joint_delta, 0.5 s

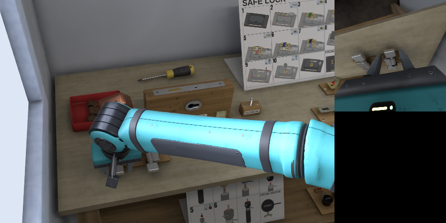R joints -6 2 104 -15 64 57, 715 17 46, 21 -21 -95, 72 70 0, 48. Base. Camera 307 473 800, 37 -64 -68, -86 -52 2

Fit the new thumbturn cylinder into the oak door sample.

R495499518473474522460 B500500500
